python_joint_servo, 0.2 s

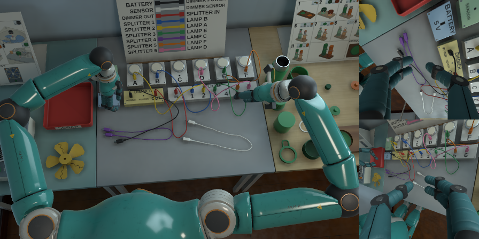R joints 144 121 -100 112 -54 76 -73, 438 -362 284, 34 48 -81, 17 -88 -45, 21, tips 0 -20 146, 12 19 147, -12 18 146. L joints 121 47 -82 83 -70 92 36, 518 65 147, -16 -1 -99, 89 -44 -14, 24, tips 0 21 145, 12 -20 147, -12 -21 147. Torso joints 393. Base. Camera -19 -120 1270, 37 -3 -93, -8 -100 0
right.servo_j([2.518, 2.107, -1.739, 1.954, -0.945, 1.318, -1.277])
right.gripper.move(0.021)
right.move_thumb(0.000, -0.020, 0.146)
right.move_index(0.012, 0.019, 0.147)
right.move_middle(-0.012, 0.018, 0.146)
left.servo_j([2.114, 0.820, -1.432, 1.449, -1.215, 1.604, 0.624])
left.gripper.move(0.024)
left.move_thumb(0.000, 0.021, 0.145)
left.move_index(0.012, -0.020, 0.147)
left.move_middle(-0.012, -0.021, 0.147)
torso.move(0.393)
base.move(0.000, 0.000, 0.000)

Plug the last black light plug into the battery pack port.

right.servo_j([2.519, 2.107, -1.737, 1.955, -0.945, 1.319, -1.277])
left.servo_j([2.193, 0.693, -1.534, 1.482, -1.245, 1.751, 0.824])
left.gripper.move(0.025)
left.move_thumb(0.000, 0.022, 0.145)
